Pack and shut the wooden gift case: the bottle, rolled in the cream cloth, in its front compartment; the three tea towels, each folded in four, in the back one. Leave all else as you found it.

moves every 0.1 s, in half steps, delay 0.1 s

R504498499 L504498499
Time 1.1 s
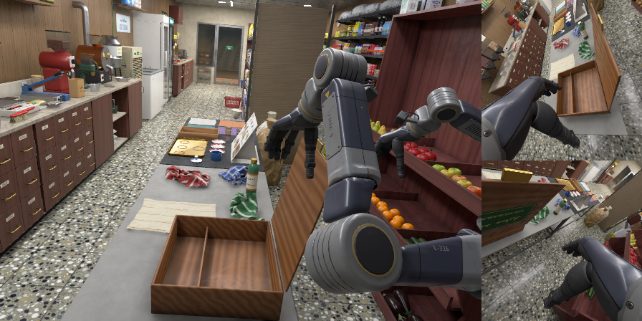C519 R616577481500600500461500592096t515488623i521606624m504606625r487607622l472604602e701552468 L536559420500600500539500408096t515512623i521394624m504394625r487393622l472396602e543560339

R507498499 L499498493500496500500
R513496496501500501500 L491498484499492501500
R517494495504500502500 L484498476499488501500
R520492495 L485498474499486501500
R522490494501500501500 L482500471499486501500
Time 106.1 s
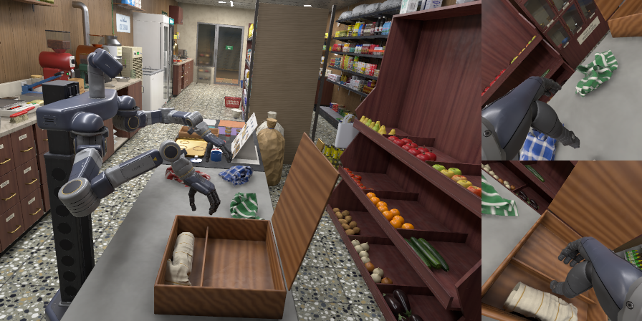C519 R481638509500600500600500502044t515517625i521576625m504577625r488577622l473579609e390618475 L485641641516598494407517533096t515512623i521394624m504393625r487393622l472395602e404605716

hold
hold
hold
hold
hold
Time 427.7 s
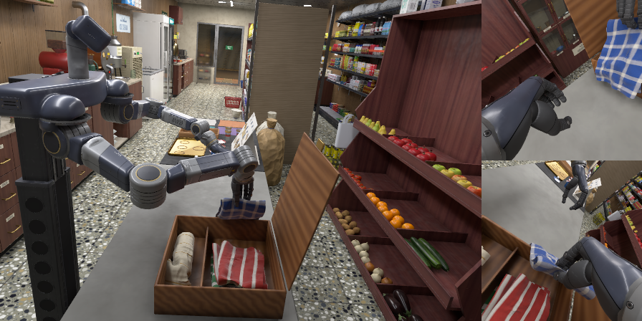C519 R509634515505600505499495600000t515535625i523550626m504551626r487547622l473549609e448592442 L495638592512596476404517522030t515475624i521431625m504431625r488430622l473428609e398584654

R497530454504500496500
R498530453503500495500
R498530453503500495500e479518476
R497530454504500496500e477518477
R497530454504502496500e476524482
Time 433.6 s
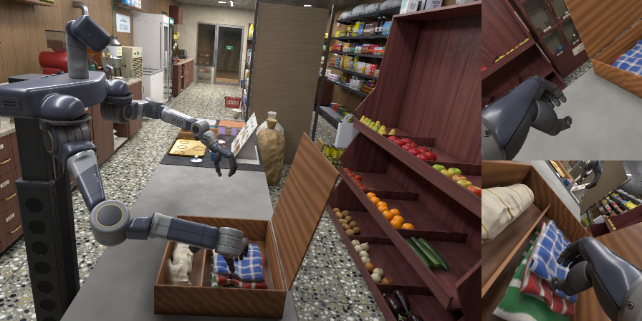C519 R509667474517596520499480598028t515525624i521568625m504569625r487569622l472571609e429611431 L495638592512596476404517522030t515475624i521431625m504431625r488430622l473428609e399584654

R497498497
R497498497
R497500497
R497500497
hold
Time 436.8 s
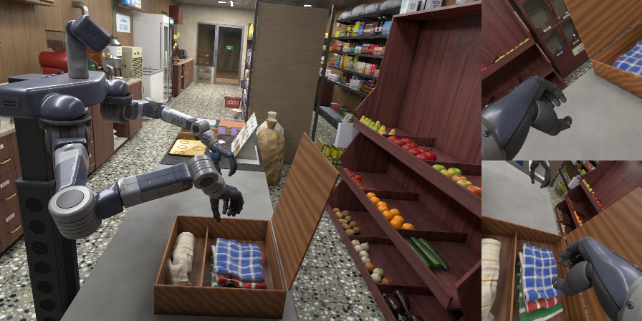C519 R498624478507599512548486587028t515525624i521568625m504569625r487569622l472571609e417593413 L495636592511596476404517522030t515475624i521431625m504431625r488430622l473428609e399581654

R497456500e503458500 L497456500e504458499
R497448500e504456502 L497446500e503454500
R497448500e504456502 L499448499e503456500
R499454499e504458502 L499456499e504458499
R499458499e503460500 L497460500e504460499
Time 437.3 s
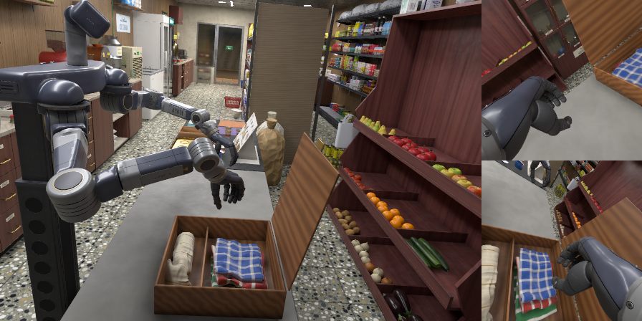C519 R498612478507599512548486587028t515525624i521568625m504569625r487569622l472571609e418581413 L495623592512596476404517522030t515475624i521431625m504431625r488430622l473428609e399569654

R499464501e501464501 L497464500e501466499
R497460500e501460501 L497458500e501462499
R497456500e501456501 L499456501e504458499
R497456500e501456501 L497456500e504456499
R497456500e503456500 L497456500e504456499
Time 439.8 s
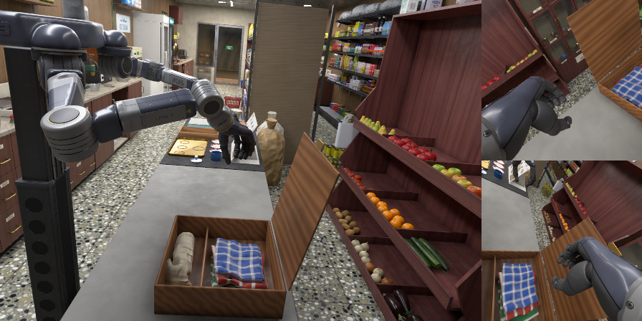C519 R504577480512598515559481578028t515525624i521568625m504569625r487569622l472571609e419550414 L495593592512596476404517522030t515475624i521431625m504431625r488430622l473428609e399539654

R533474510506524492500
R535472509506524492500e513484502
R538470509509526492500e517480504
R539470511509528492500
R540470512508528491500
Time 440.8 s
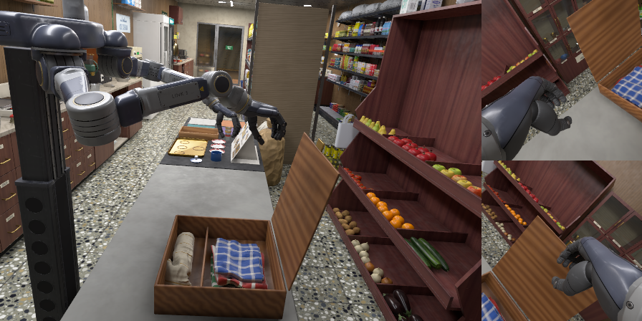C519 R530561486535592515585462536028t515525624i521568625m504569625r487569622l472571609e431541419 L495593592512596476404517522030t515475624i521431625m504431625r488430622l473428609e399539654

R561472515502530490500
R560472513502528490500
R559476512503526492500
R559482512502524493500e542488551
R559490509502520496500e542482553
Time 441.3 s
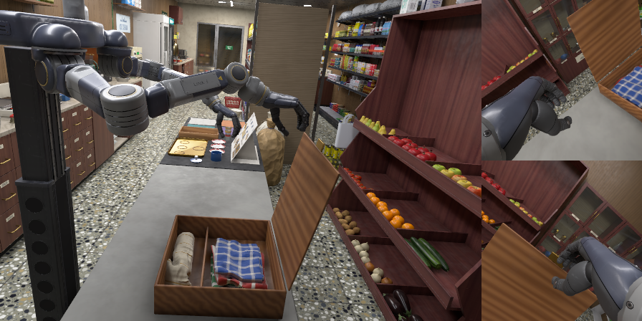C519 R548555490545589507588455513028t515525624i521568625m504569625r487569622l472571609e443538432 L495593592512596476404517522030t515475624i521431625m504431625r488430622l473428609e398539654

R559496506501514499500
R555502505500510500500
R551504503499508501500
R542504502499506501500
R534502502500506500500
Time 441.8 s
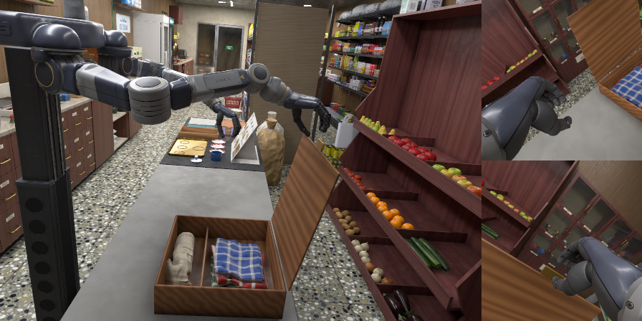C519 R564556491544590502590456505028t515525624i521568625m504569625r487569622l472571609e452535445 L495593592512596476404517522030t515475624i521431625m504431625r488430622l473428609e398539654

R518500500500504500500
hold
hold
hold
hold
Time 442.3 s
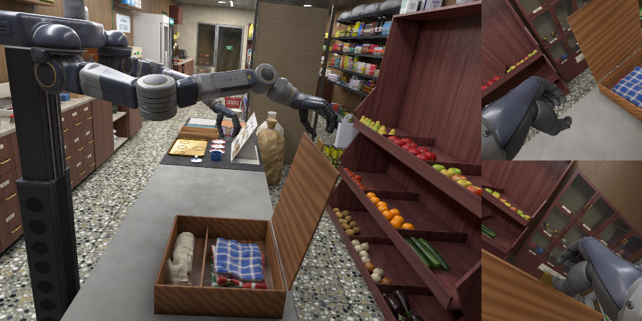C519 R566556491544590502590456503028t515525624i521568625m504569625r487569622l472571609e453534449 L495593593512596476404517522030t515475624i521431625m504431625r488430622l473428609e398539654

hold
hold
R496500498
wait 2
R497506497
R500514497501500501500
R503520500500500503500
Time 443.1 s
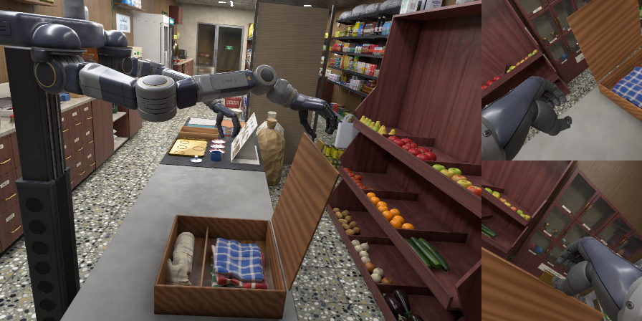C519 R566558491544590502590456503028t515525624i521568625m504569625r487569622l472571609e453535449 L495593592512596476404517522030t515475624i521431625m504431625r488430622l473428609e398539654

R503522500500500503500
R497526500
R492526500
R490526498e499510499
R490524495e497508497
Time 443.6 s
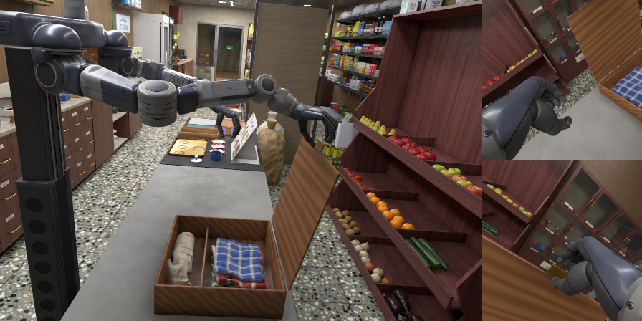C519 R566565491542591502591458503028t515525624i521568625m504569625r487569622l472571609e453538449 L495593593512596476404517522030t515475624i521431625m504431625r488430622l473428609e398539654

R492520497e499506499
R493516498e499510501
R494508500e501506504
R496502498
hold
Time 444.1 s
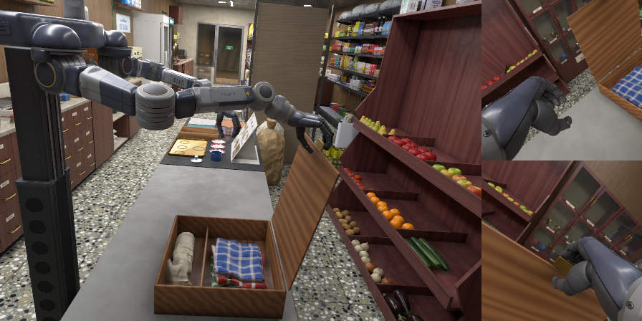C519 R566569491542591502591458503028t515525624i521568625m504569625r487569622l472571609e452540448 L495593592512596476404517522030t515475624i521431625m504431625r488430622l473428609e398539654

hold
hold
hold
R496496498
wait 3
R490498498t500501500r500496500l500496500
R482496498t501508498i500496499m500498499
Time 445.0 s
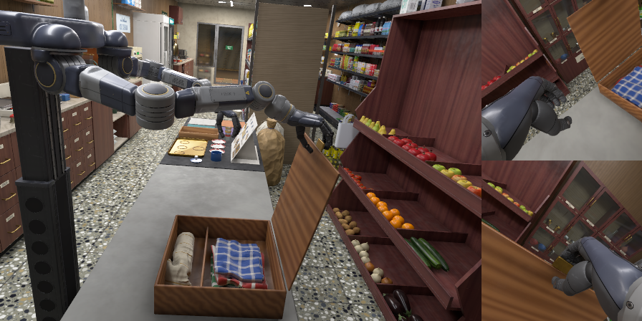C519 R565568491542591502591458503028t515525624i521568625m504569625r487568622l472570609e452540447 L495593592512596476404517522030t515475624i521431625m504431625r488430622l473428609e398539654

R476494497t501518496i500491498m500495499l501499500
R472494498t502525492i500487497m500493498r500496499l501498500
R469494498t502520492i500489497m500494498r500496499
R469494498t501511496i500491498m500495499
R466492498t500501500i499494498m500498500l501498499
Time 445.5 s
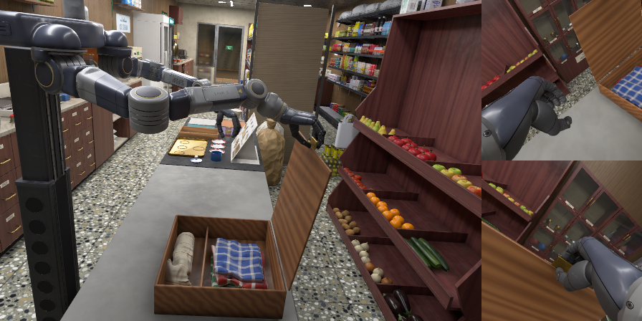C519 R559567491542591502591458503003t516544619i521561624m504562623r487563621l472567610e450541443 L495593592512596476404517522030t515475624i521431625m504431625r488430622l473428609e398539654

R463494498t500498501i499496499
R463494498t500496502i500499500m500501501r500499500
R463496498t499496502m500500501l500501500e488500481
R466496498t499494503i500500501m500501501
R467496500t500496501
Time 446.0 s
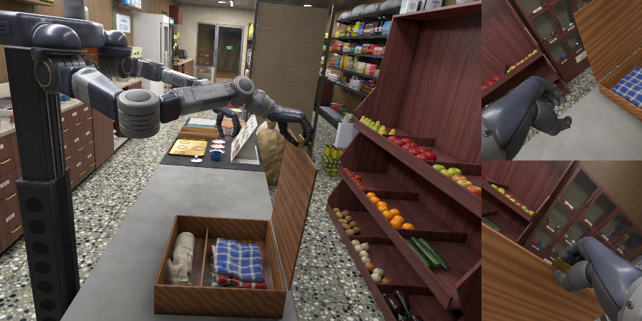C519 R549566490543590502590457503009t515537623i521560625m504562625r487562621l472567609e445542436 L495593592512596476404517522030t515475624i521431625m504431625r488430622l473428609e398538654

R469498498t500492502i500504501m500503501r500503500
R473498497
R476498497
R480498499
R487498498
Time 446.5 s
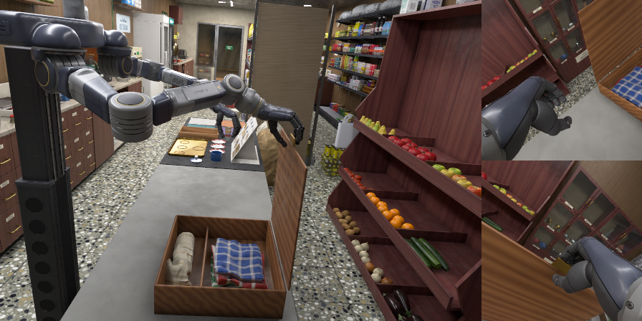C519 R543566490543591502590457503020t515530625i521564626m504565626r487565621l472567609e442544432 L495593592512596476404517522030t515475624i521431625m504431625r488430622l473428609e398539654

hold
hold
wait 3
Re501524510
Re500550521
R497500500e497564530
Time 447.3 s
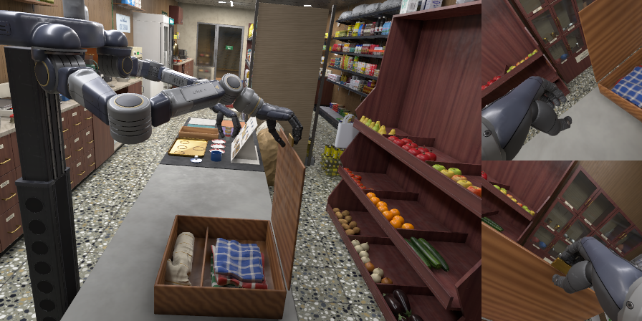C519 R543566490542591502591458503020t515529625i521564626m504565626r487565621l472567609e442549434 L495593592512596476404517522030t515475624i521431625m504431625r488430622l473428609e398539654

Re498560534
Re498558540
Re498556542
Re497552545
Re497546548
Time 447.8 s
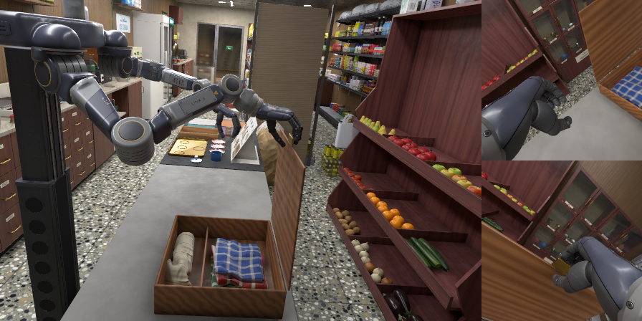C519 R543566490542591502591458503020t515529625i521564626m504565626r487565621l472567609e441565444 L495593592511596476404517522030t515475624i521431625m504431625r488430622l473428609e398539654

Re496540549
Re496536552
Re497534554
Re497530554
R492498500
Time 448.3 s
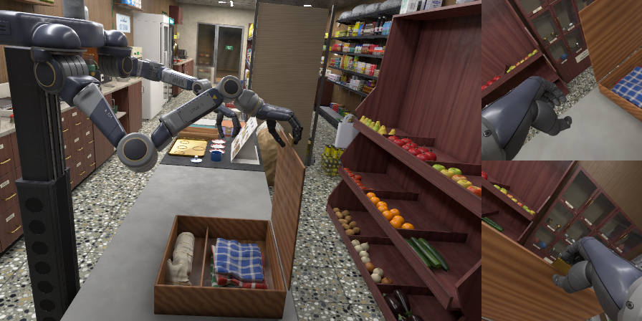C519 R543566490542591502591458503020t515529625i521564626m504565626r487565621l472567609e440573455 L495593592512596476404517522030t515475624i521431625m504431625r488430622l473428609e398539654

R483500496e491514514
R476500494
R473500497500500497500
R470500497
R468502497
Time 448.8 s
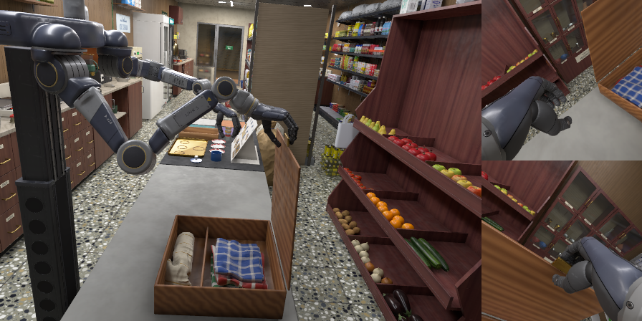C519 R538566490543590502590457503020t515529625i521564626m504565626r487565621l472567609e436579459 L495593592512596476404517522030t515475624i521431625m504431625r488430622l473428609e398539654

R466502498
R466502498500500497500
R462504496
R459504496
R459506496500500497500
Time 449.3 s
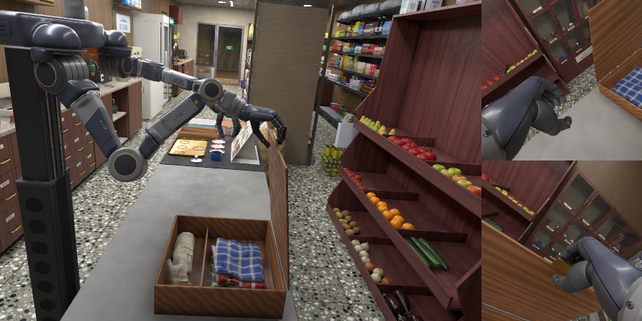C519 R529567490545589502589455503020t515529625i521564626m504565626r487565621l472567609e430585459 L495593593511596476404517522030t515475624i521431625m504431625r488430622l473428609e398539654

R458508498
R456510496500500497500
R453510496500500497500
R453512496500498494500
R453514496
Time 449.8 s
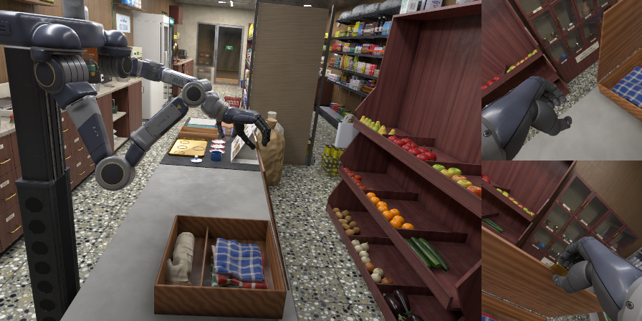C519 R517570489548588502588452503021t515529625i521564626m504565626r487565621l472567609e419592460 L495593592511596476404517522030t515475624i521431625m504431625r488430622l473428609e399539654

R452516497502500496500
R452518497500500494500
R451520496499500493500
R451520496500500494500
R451522496502500493500
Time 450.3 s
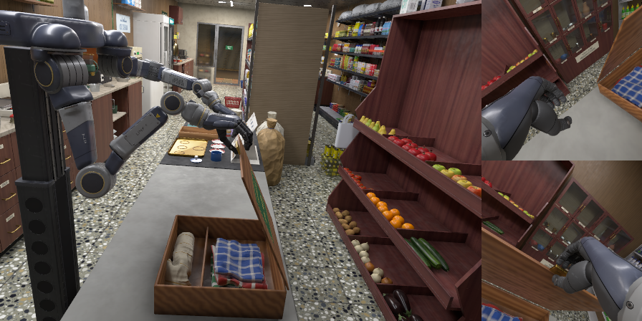C519 R506574489552585502585448503021t515529625i521564626m504565626r487565621l472567609e406599463 L495593592511596476404517522030t515475624i521431625m504431625r488430622l473428609e399539654

R449524497500500492500t500501499
R449528497499500490500
R451528496499500490500
R451530496502500490500
R452532497502500490500t499502500
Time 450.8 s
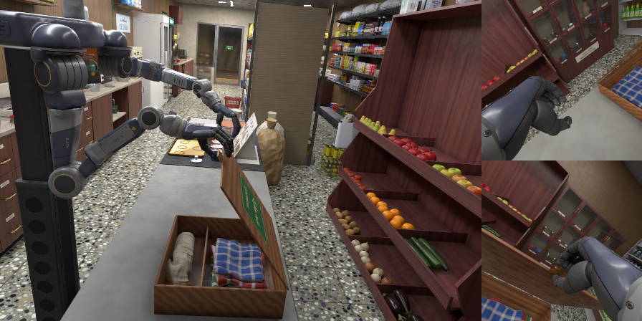C519 R492582488560580502580440503021t515528624i521564626m504565626r487565621l472567609e376603477 L495593592511596476404517522030t515475624i521431625m504431625r488430622l473428609e399539654

R455534497501500489500
R456534496501500489500
R456536496499500490500e417468542
R456538496500500492500t501503500e423466525
R458540495502500490500
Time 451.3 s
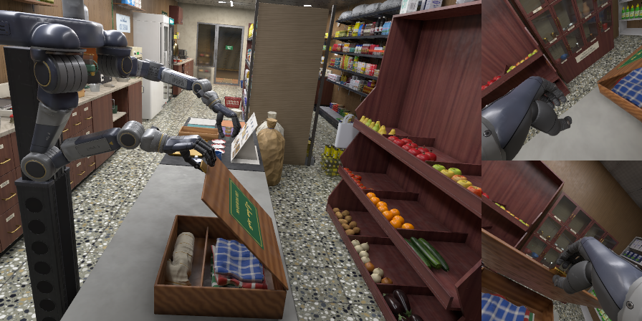C519 R480591488567574503574433503021t514529625i521564626m504565626r487565621l472567609e352595489 L495593593511596476404517522030t515475624i521431625m504431625r488430622l473428609e399539654

R459540496501500489500t501503499
R462540496501500489500
R463542495500500492500
R466542495500500492500
R466542495501500489500
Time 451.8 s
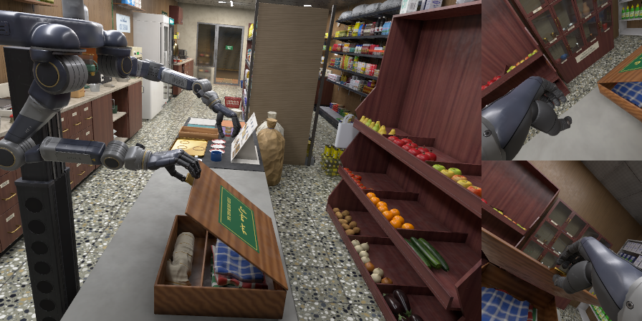C519 R470602488574568503568426503020t515530624i521564626m504565626r487565621l472567609e337587478 L495593592512596476404517522030t515475624i521431625m504431625r488430622l473428609e399539654

R469542495501500489500
R470542497500502492500t500501500
R472542496500502492500
R473540497500500492500
R476540497500500494500
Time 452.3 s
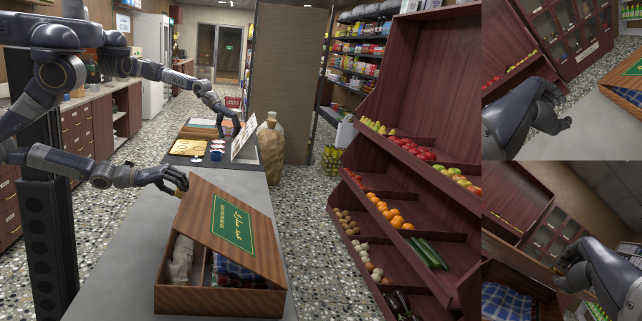C519 R463614487579561503561420502021t515529624i521564626m504565626r487565621l472567609e333584468 L495593593512596476404517522030t515475624i521431625m504431625r488430622l473428609e399539654

R479540497500500494500
R479540497500500494500
R482538498500500494500
R483536499500500494500
R485536498
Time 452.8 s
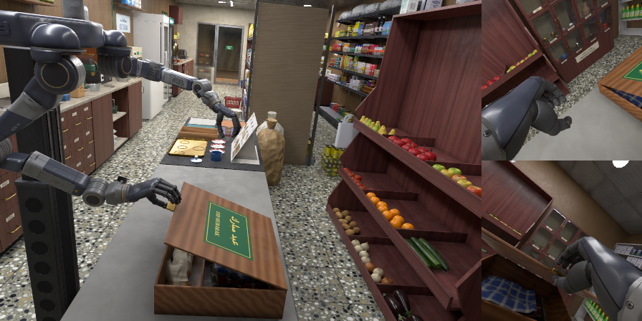C519 R458625487583556503556417502021t515529625i521564626m504565626r487565621l472567609e334584465 L495593592512596476404517522030t515475624i521431625m504431625r488430622l473428609e399539654

R485536498500500497500t500503499
R487534498500500497500
R489530499500500497500
R489528499500500497500
R489526499500500497500e513508491
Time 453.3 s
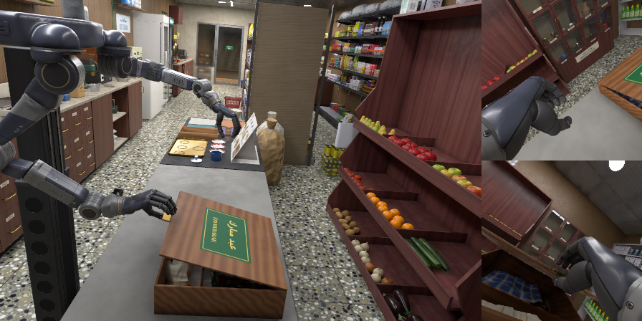C519 R455634487584554503553416502020t515529624i521564626m504565626r487565621l472567609e337586465 L495593592512596476404517522030t515475624i521431625m504431625r488430622l473428609e399539654

R490524498500500497500e513508491
R492522497500500497500t500503500e511508498
R492520497
R493512498
hold
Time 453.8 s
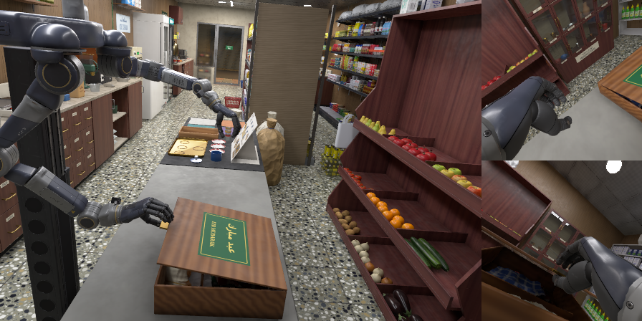C519 R453640487586552503552414502020t515530625i521564626m504565626r487565621l472567609e340588464 L495593592512596476404517522030t515475624i521431625m504431625r488430622l473428609e399539654

R499500499
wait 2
R499500499t500502499
R496504498
R496508498500500497500
R496510498
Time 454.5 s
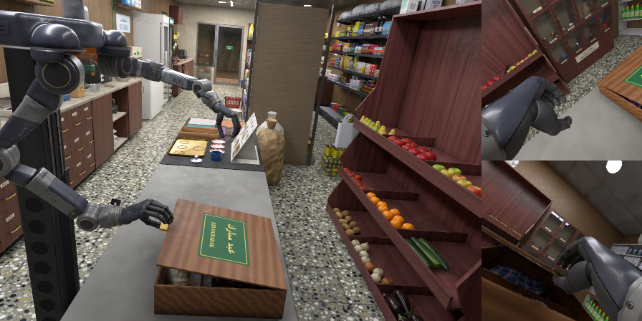C519 R452641487586552503552414502020t515530624i521564626m504565626r487565621l472567609e341589464 L495593592512596476404517522030t515475624i521431625m504431625r488430622l473428609e399539654

R496510498
R496512498
R496512498t500502500
R496514498
R496516498
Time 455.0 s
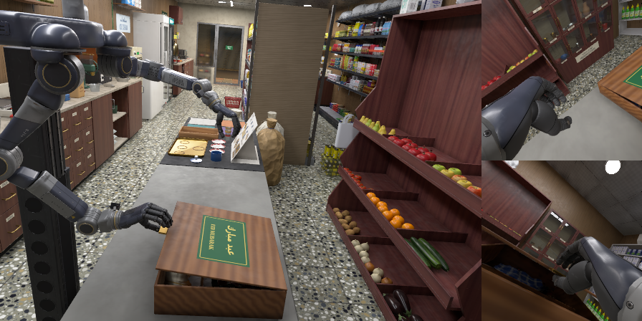C519 R452644487586551503551414502020t515529624i521564626m504565626r487565621l472567609e342590464 L495593592512596476404517522030t515475624i521431625m504431625r488430622l473428609e399539654

R496516498
R496516498
R496516498
R496516498
R496518498
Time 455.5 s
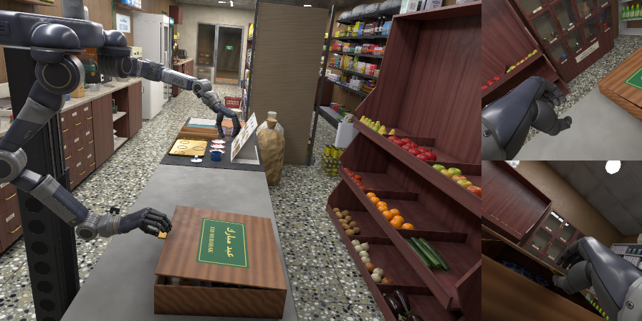C519 R451650487586551503551414502020t515529625i521564626m504565626r487565621l472567609e345592465 L495593592512596476404517522030t515475624i521431625m504431625r488430622l473428609e399539654

R496516498501500499500
R497516500
R497516500
R496516498
R496514498
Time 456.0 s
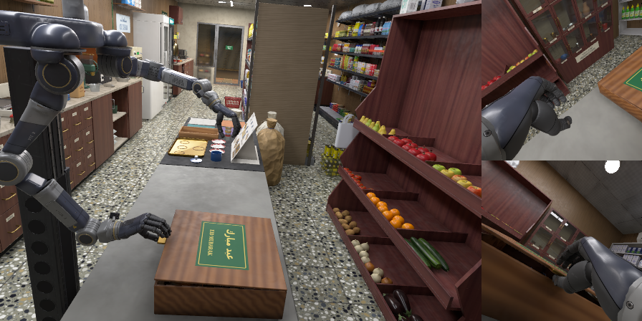C519 R451654487586550504550413501020t515529624i521564626m504565626r487565621l472567609e348594466 L495593592512596476404517522030t515475624i521431625m504431625r488430622l473428609e399539654

R497512500499500499500
R499512499
R499512499t500501499
R497510497
R499506499
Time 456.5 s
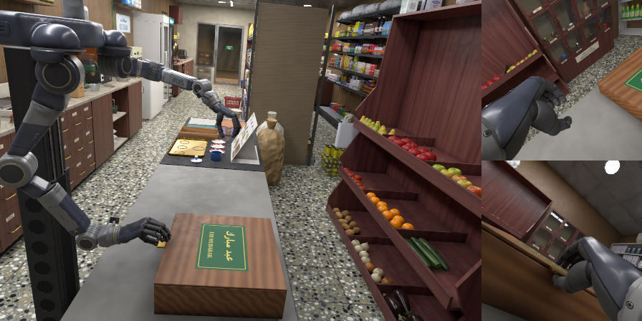C519 R451658487587549503549413502020t515530624i521564626m504565626r487565621l472567609e351596467 L495593592512596476404517522030t515475624i521431625m504431625r488430622l473428609e399539654

R497504500
Rt500499501
hold
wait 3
R499500499
R499502499
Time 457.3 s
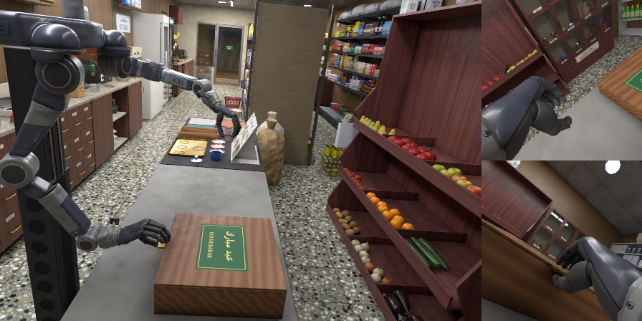C519 R451659487587550503550413502020t515529625i521564626m504565626r487565621l472567609e352596467 L495593592512596476404517522030t515475624i521431625m504431625r488430622l473428609e399539654

hold
hold
R490498498t500499500i500501500r500501500l500501500 L494498500t500502500i500498500m500498500r500498500l500498500
R482498498t500491500i500509500m500509500r500509500l500509500 L492498500t500511500i500490500m500490500r500490500l500490500
R473498497t500482500i500518500m500515500r501512501l500515500 L487498498t500519500i500482500m500482500r500483500l500482500
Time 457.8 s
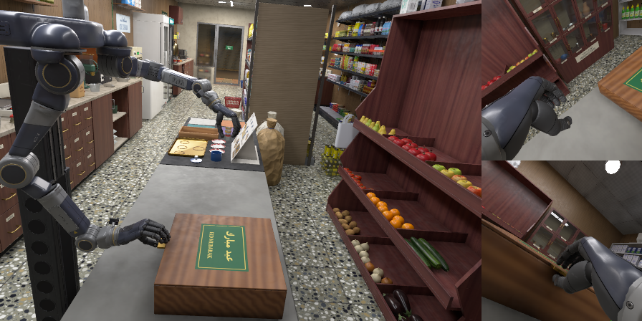C519 R449659487587550503550413502025t515527625i521567626m504567626r487568621l472570609e351595467 L495593593512596476404517522037t515479624i521427626m504427625r488426622l473424609e398539654

R468498497t500476500i500524500m500521500r501518501l501519500 L486498499t500524500i500477500m500477500r500477500l500479497
R465496497t500474500i500525500m500524500r500522501l500523496 L484498501t500523500i500476499m500475500r500477500l500480494
R466492495501500501500t500475498i500524498m500525500r500525500l500521493 L482496500t500519498m500481500l499486494
R468484494501498504500m500518499r500518499l500514494 L477498502500502497500t500510498r500490499
R472474493501498504500r500511499 L473498503500504497500i500497499
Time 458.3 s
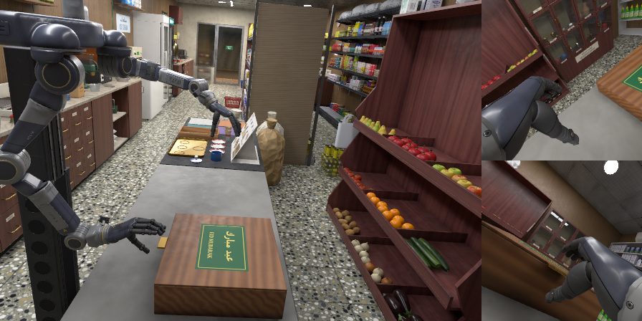C519 R441657486586551504551414502096t515490624i521604624m504603626r488601623l472603603e344591465 L490592593512596476404518523096t515511623i521396625m504394626r487396622l472396603e394539655

R474464491500498506500r500505499 L469498504499504499500
R478458490498498507500 L467500502499506499500r500499500
R484454488498498507500 L467502502500506497500i500499500r500499500
R489452488500498508500 L467502502500504497500
R492450488500498508500 L467502502499504499500e464498502
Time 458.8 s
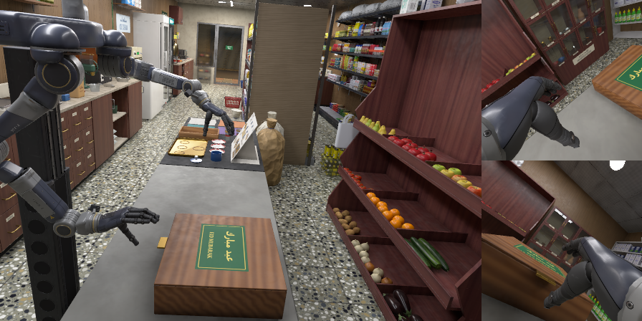C519 R436646484582557505557418503096t515488623i521606624m504606625r488606622l472604603e332581461 L482593595513596475406520527096t515512623i521394624m504394625r487393622l472396603e385540655

R495450488500498508500 L466502501499506499500e466498501
R495452488500498508500 L464502502500506497500e466500498
R495452488500498508500 L466502501500504497500
R495452488500498508500 L469502501499504499500
R498456489501498507500 L470504503499504499500
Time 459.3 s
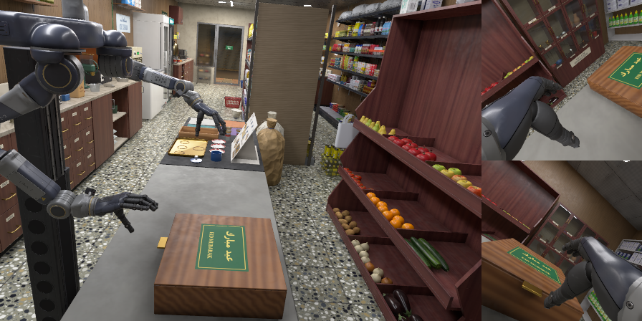C519 R434633481576564506564423505096t515488623i521606624m504606625r488606622l472604603e324570457 L473594596514595473408522531096t515512623i521394624m504394625r487393622l472396603e375541655

R498458489501498507500e484466485 L470504503499504499500
R496460490500498506500e485468486 L473502500499504499500
R498466491500500506500e486472491 L476502500500504500500
R499470493500500506500 L479502500501504499500
R497472494500498506500 L482500500
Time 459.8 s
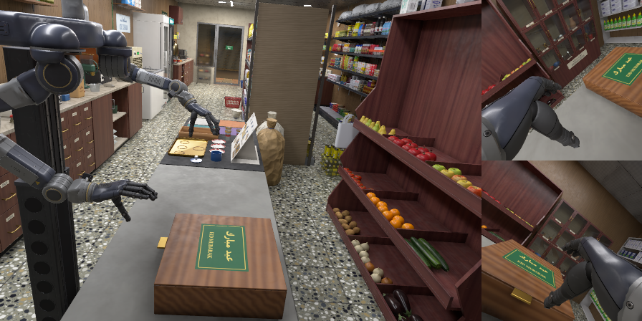C519 R434623479572569507569428506096t515488623i521606624m504606625r488606622l472604603e320562454 L467595596515595472409524534096t515512623i521394624m504394625r487393622l472396603e367543654

R497478494 L484500501499502499500
R499488496
R497496497500500500500
R499500499
hold
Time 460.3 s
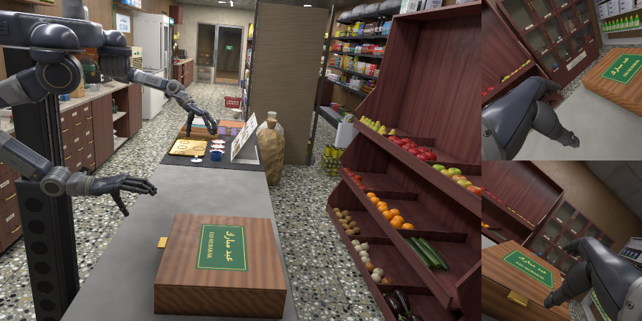C519 R433620478571570507570429507096t515488623i521606624m504606625r488606622l472604603e319559453 L465595596515595472410525535096t515512623i521394624m504394625r487393622l472396603e364544653

hold
hold
L500500500
hold
L500500500
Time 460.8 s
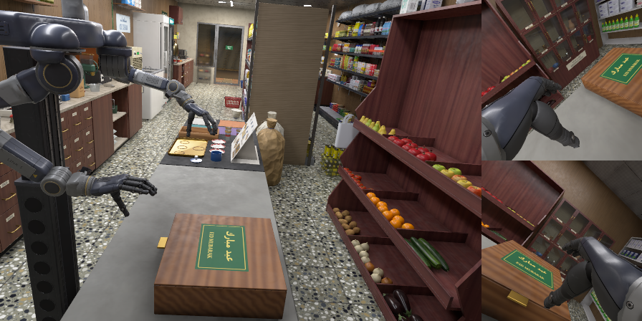C519 R434620479571570507570429507096t515488623i521606624m504606625r488606622l472604603e319559453 L465595597515595472410525535096t515512623i521394624m504394625r487393622l472396603e364544653

hold
hold
hold
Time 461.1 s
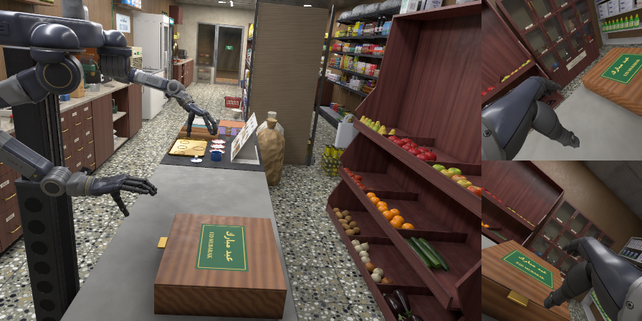C519 R434620479571570507570429507096t515488623i521606624m504606625r488606622l472604603e319559453 L465595597515595472410525535096t515512623i521394624m504394625r487393622l472396603e364544653

hold
hold
hold
hold
hold
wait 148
done
